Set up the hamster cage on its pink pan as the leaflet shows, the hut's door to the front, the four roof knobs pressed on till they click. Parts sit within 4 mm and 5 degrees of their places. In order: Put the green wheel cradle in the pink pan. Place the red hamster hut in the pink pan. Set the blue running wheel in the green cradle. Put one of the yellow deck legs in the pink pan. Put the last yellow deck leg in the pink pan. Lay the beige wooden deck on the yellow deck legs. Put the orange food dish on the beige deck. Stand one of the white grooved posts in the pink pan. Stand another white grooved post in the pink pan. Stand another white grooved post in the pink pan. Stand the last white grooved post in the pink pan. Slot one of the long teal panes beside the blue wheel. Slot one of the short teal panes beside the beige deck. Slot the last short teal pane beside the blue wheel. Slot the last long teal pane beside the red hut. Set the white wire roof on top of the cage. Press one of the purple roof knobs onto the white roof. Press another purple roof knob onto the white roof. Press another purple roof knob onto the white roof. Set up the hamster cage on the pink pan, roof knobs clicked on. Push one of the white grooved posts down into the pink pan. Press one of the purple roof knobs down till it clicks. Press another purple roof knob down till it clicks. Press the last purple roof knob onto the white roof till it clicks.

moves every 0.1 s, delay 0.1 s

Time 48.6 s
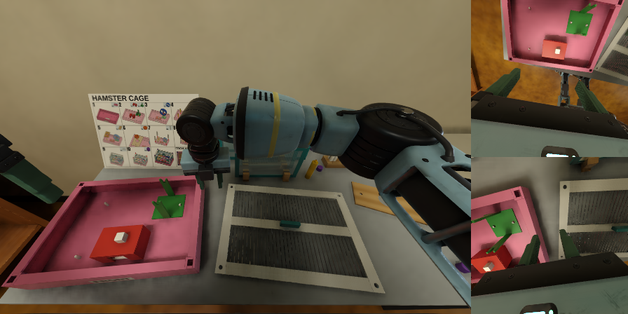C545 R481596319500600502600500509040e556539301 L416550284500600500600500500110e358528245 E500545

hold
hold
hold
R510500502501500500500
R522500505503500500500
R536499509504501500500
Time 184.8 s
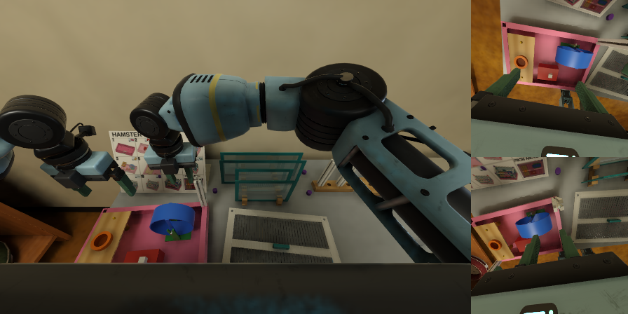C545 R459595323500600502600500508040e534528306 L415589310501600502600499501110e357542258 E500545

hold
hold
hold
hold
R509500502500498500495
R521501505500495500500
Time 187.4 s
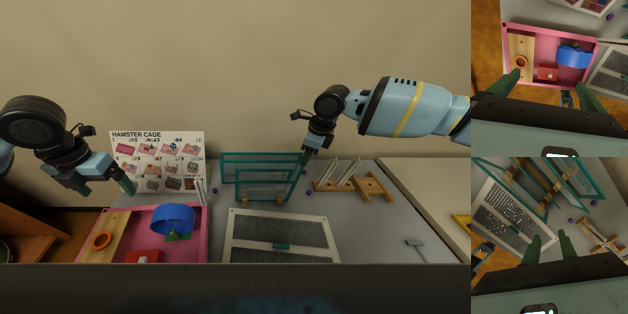C545 R566601350499600501553500585035e616534291 L415589310501600502600499501110e357542258 E500545

R551503513500487499500
R551503513500487500500
R551503514501487500500
R551503514501487499500e506503495
R551503514500487499500e502501498
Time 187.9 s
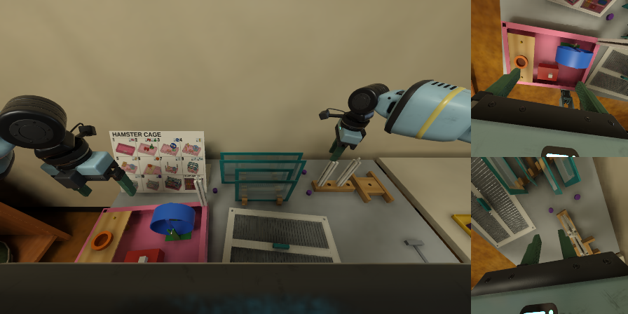C545 R594602358500600500530500595035e622538286 L415589310501600502600499501110e357542258 E500545

R551502514500486500500
R550503513500486500500
R549505513501487499500
R539510511501490499500
R527517508500493499500
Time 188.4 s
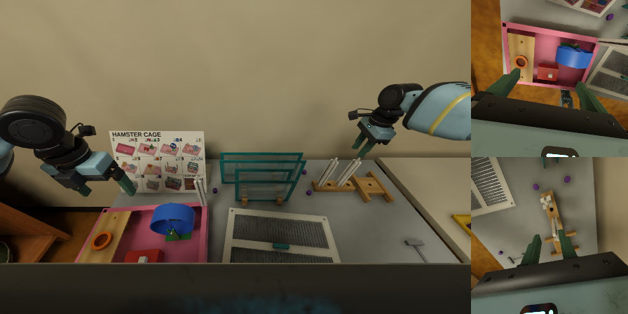C545 R622604364500600500506500600035e620542288 L415589310501600502600499501110e357542258 E500545

R514518505
R504515502
R500508500
hold
R500500500
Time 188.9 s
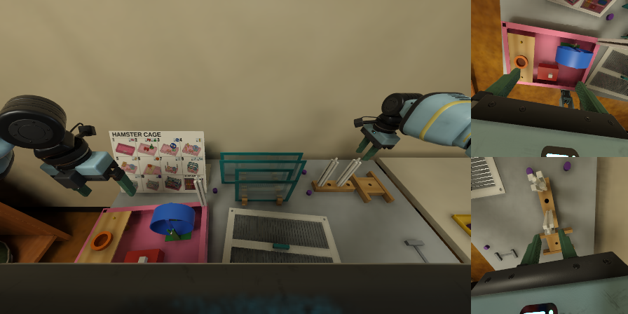C545 R627611366501600500502500600035e618545290 L415589310501600502600499501110e357542258 E500545

hold
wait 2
R499500500
hold
R499500500
hold
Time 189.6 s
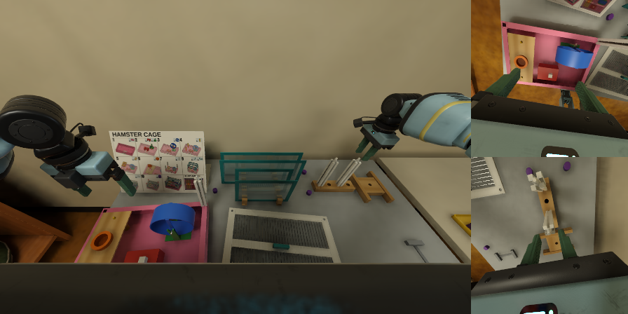C545 R627611366501600500502500600035e618545290 L415589310501600502600499501110e357542258 E500545

hold
hold
R500511500500499501500
R499524500500498501500e497508502
R499534499
R499534500
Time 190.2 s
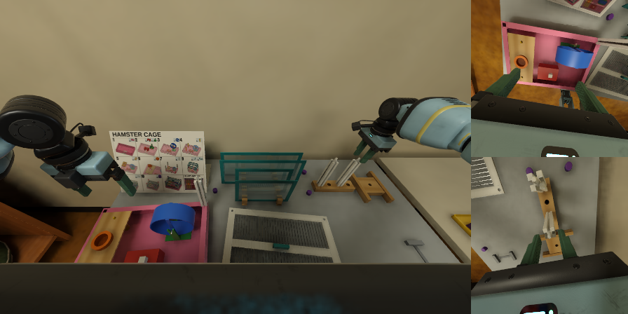C545 R627618366500600500500500600035e617549291 L415589310501600502600499501110e357542258 E500545

R499529500
R500520500
R500510500
hold
hold
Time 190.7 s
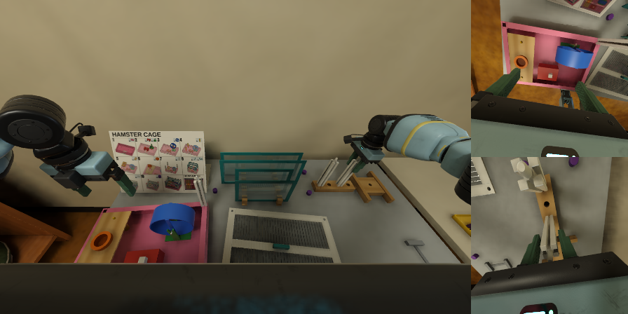C545 R627629366500600500500500600035e615554292 L415589310501600502600499501110e357542258 E500545

R500500500500500500465
hold
hold
hold
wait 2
R500493500
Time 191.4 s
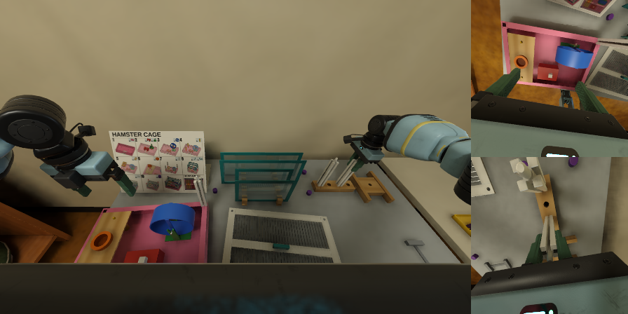C545 R627629366500600500500500600024e615554292 L415589310501600502600499501110e357542258 E500545

R500484500
R500473500
R500468499
R500471500
R500479500e502487498
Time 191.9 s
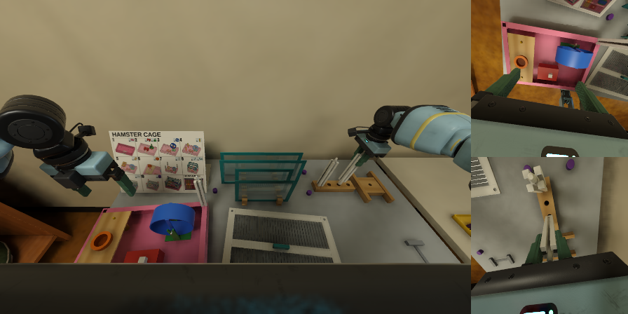C545 R626618366500600500500500600024e618548290 L415589310501600502600499501110e357542258 E500545

R500489500
R500496500
hold
hold
B496500500
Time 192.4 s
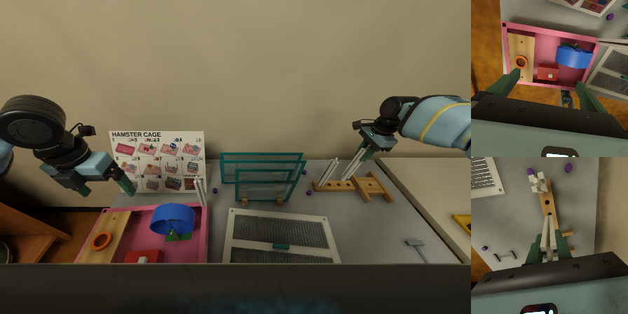C545 R626613366500600500500500600024e618545290 L415589310501600502600499501110e357542258 E500545

B484500499
B468499499
B455498499
B449498499
B450499498
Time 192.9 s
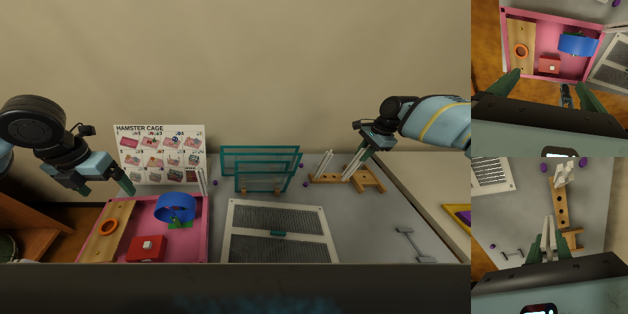C545 R626613366500600500500500600024e618545291 L415589310501600502600499501110e357542258 E500545

B457499498
B471499499
B488499500
hold
hold
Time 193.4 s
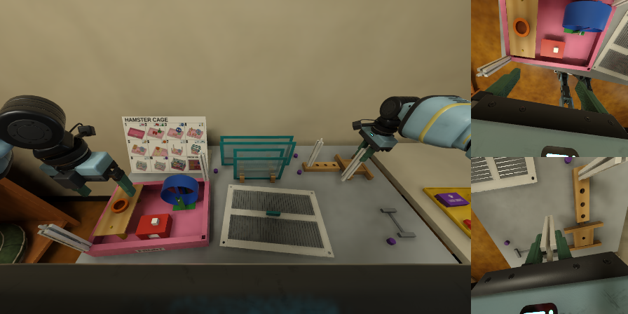C545 R626613366500600500500500600024e618546291 L415589310501600502600499501110e357542258 E500545

hold
hold
hold
hold
hold
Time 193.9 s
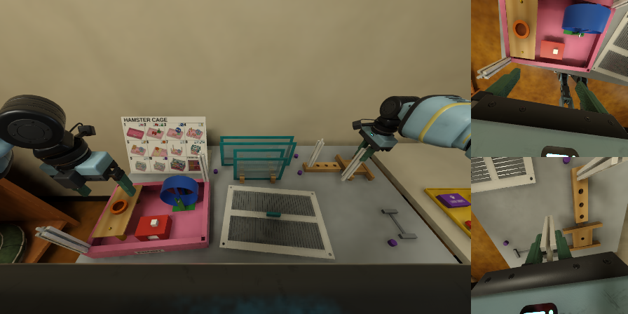C545 R626613366500600500500500600024e618545290 L415589310501600502600499501110e357542258 E500545

hold
hold
R491499495
R480498492
R468497487
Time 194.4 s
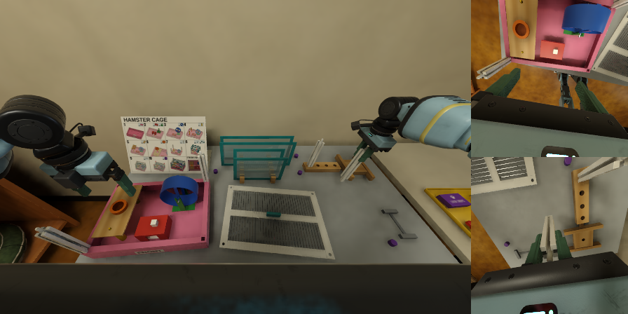C545 R622613364500600500500500600024e620545288 L415589310501600502600499501110e357542258 E500545

R459497482500499500500
R454496480
R451496479499499501500e505492494
R451496479e502492497
R451496480e499494500
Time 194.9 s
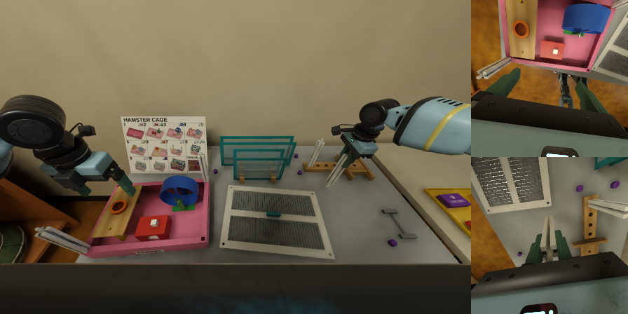C545 R597611353500600500499500600024e625541283 L415589310501600502600499501110e357542257 E500545

R452496480500499500500e497495503
R452496479e495495506
R451497479e492496508
R451496480500499501500e489496511
R451496480e487495513
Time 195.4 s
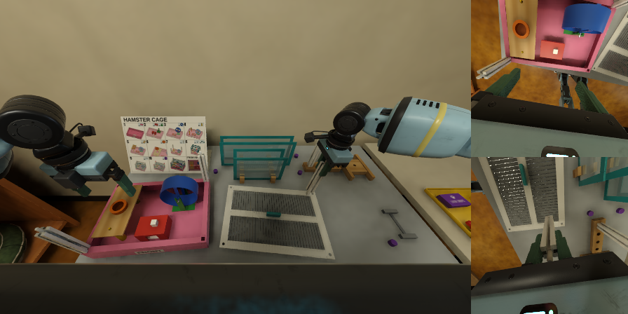C545 R570609343500600501497499600024e621538287 L415589310501600502600499501110e357542258 E500545

R453498479
R452495480499499500500
R452496480
R452497480e475495519
R452496480500499501500e473494518
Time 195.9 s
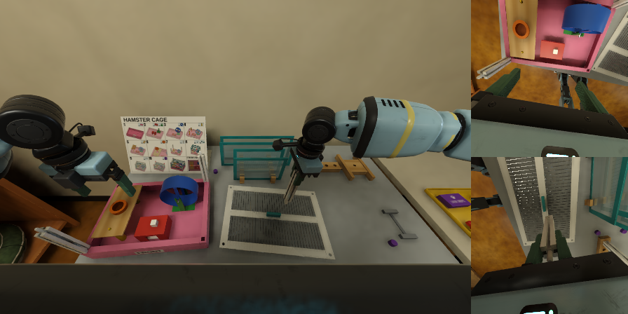C545 R544607331500600500496500600024e610536296 L415589310501600502600499501110e357542257 E500545

R452496480e470495519
R452497479500499500500e466496519
R452497479e463497519
R451495480e461496517
R452497480500499501500e459498515
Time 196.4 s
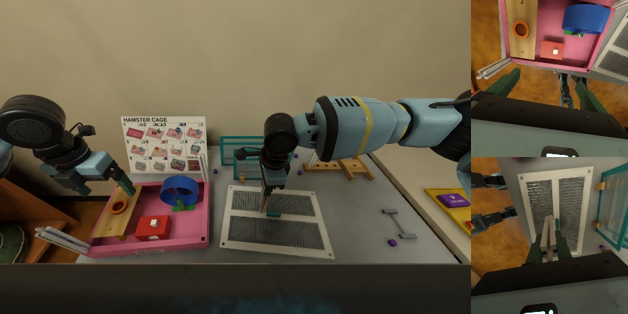C545 R517606320500600500495500600024e591534306 L415589310501600502600499501110e357542257 E500545

R452496481
R452496480500499500500
R452497480
R452496480
R451496480500499501500e452497502
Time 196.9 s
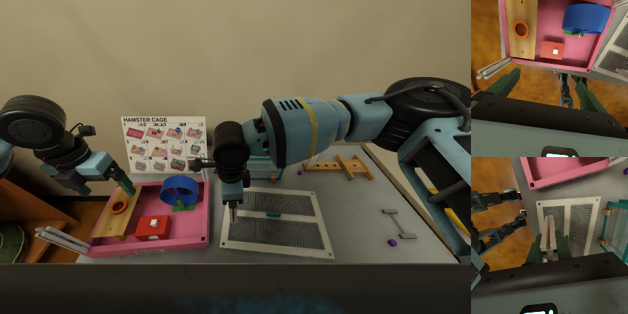C545 R490604310500600501494499600024e566534311 L415589310501600502600499501110e357542258 E500545

R452496480
R454498481
R465507485
R478516491
R491518497
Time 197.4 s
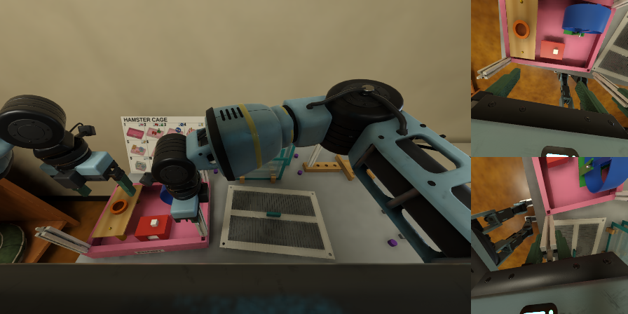C545 R470606301499600501493499600024e545536310 L415589310501600502600499501110e357542258 E500545

R498514500
R500507500
R500502500500499500500
hold
hold
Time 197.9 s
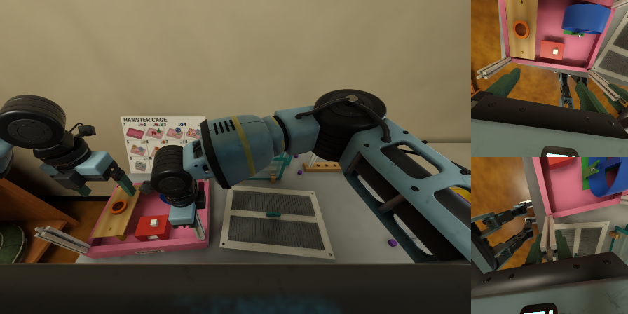C545 R469610301499600501492499600024e544538310 L415589310501600502600499501110e357542258 E500545

hold
R501502501
R501505501501501500500
R500506501
R500505500500500500500
R500505500
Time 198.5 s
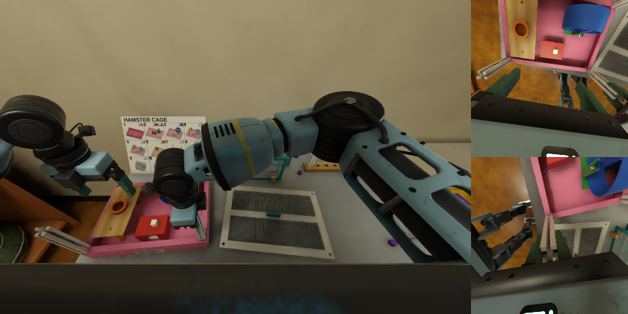C545 R469612301499600501493499600024e544539310 L415589310501600502600499501110e357542258 E500545

R500505500
R500505500e498500500
R500506500e498499500
R500506500
R500505500
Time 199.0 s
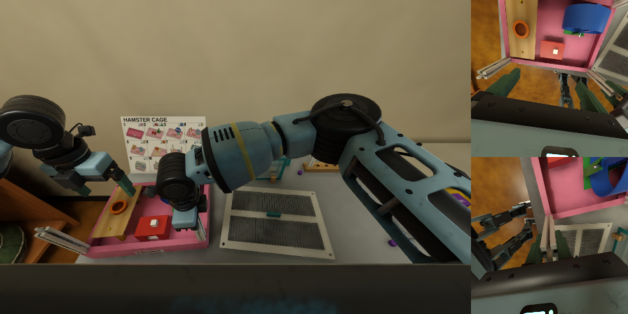C545 R469615301499600501492499600024e543540310 L415589310501600502600499501110e357542257 E500545

R500505500
R500505500
R501505500
R501506500
R501506500
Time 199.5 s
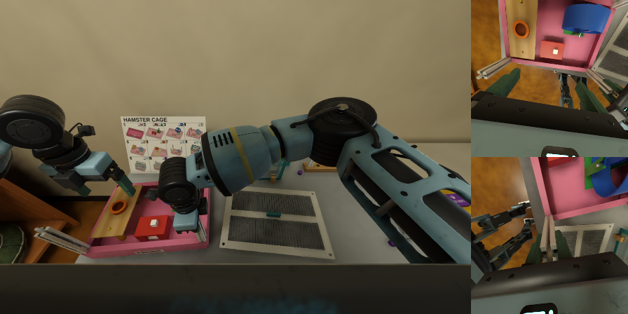C545 R469618301499600501492499600024e543542310 L415589310501600502600499501110e357542257 E500545

R500505500
hold
R500500500
hold
hold
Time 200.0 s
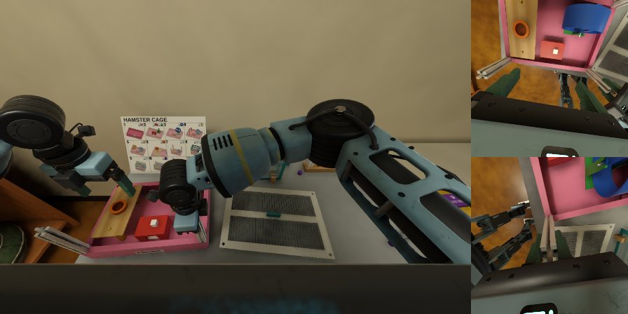C545 R469619301499600501492499600024e543543310 L415589310501600502600499501110e357542257 E500545

hold
hold
hold
R500500501500500500516
hold
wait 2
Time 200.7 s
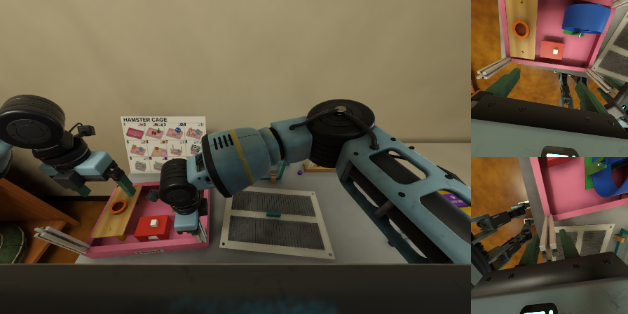C545 R469619301499600501492499600040e543543310 L415589310501600502600499501110e357542257 E500545

R500499500
R501491500
R501480500
R500465499
R501455499500501500500
R510460501500508499500e513475499
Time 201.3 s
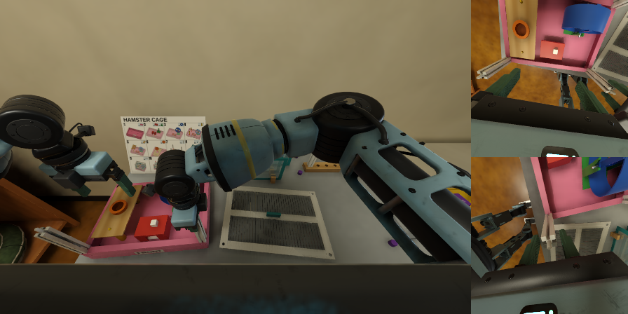C545 R469607301498600501493499600040e545535310 L415589310501600502600499501110e357542257 E500545

R522472502500515499500e521479500
R534484503500518500500e533486502
R542494503499519500500e541491502
R546498503499519500500
R547497504500519500500
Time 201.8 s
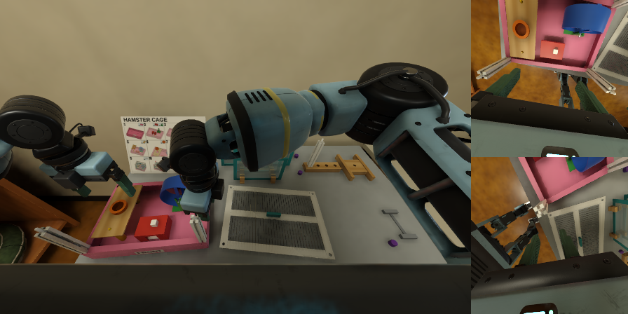C545 R485596302499600501522499598040e564528310 L415589310501600502600499501110e357542257 E500545

R547497504500519499500
R546497504499519499500
R546497504499519499500e546494488
R547497504500519499500
R546497503500518500500
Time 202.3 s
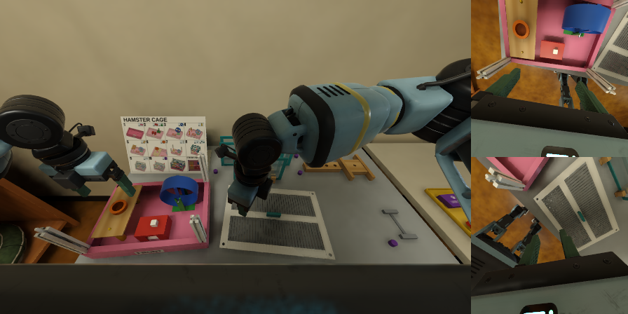C545 R511595304500600501556499583040e590525305 L415589310501600502600499501110e357542257 E500545

R546497503500518500500
R546497504500519499500
R546497504500519499500e542500473
R546497504499519500500e541501469
R546497504499518500500e539504467
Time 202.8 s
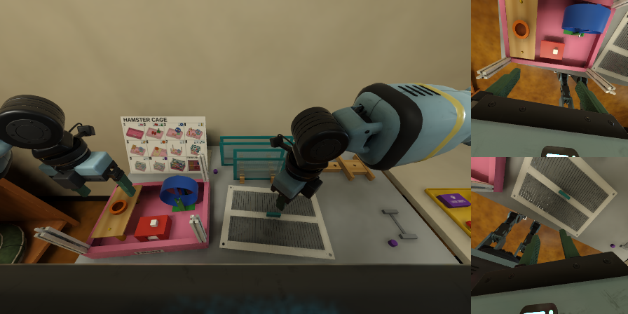C545 R537593306500600501581499558040e614526291 L415589310501600502600499501110e357542257 E500545

R546497504500518500500e535506466
R546497504500519499500
R546496504500519499500
R546497504500519500500
R545498504500518500500
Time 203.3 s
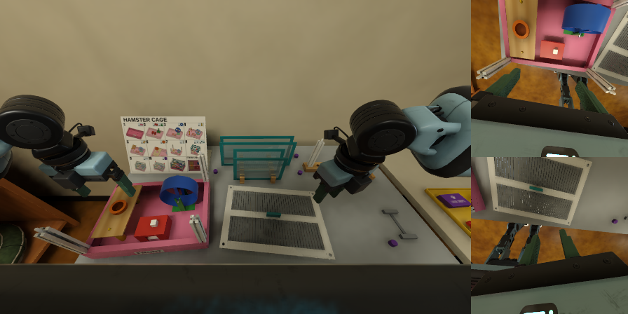C545 R562591308500600501597500526040e632531270 L415589310501600502600499501110e357542257 E500545

R543497504500517500500
R535497504500514499500
R525498503500511499500
R512499501
R504500500
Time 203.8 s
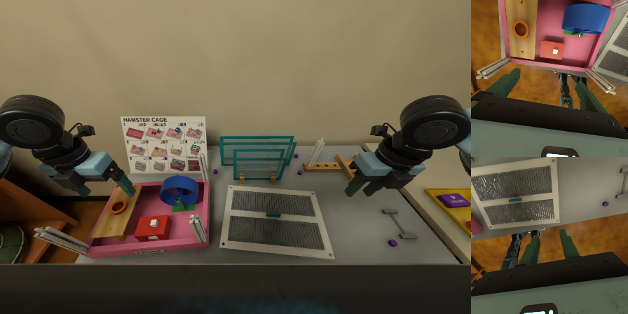C545 R581590310500600501600500500040e639536258 L415589310501600502600499501110e357542257 E500545

R500500500500500500500
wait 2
B501498500
B502495500
B504492500
B506488500
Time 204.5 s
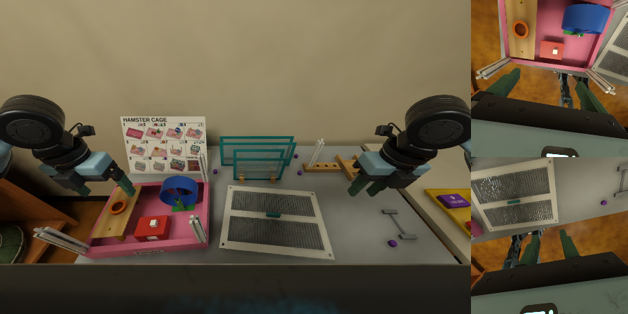C545 R582590310500600501600500499040e640536258 L416589310501600502600499501110e358542258 E500545

B508484500
B510481500
B512478500
B513476500
B514473499
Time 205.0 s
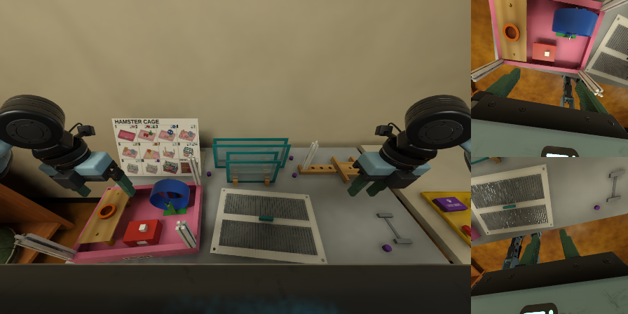C545 R582590310500600501600500499040e641536259 L415589310501600502600499501110e359542258 E500545

B515470499
B516468500
B517466500
B518464500
B519464500
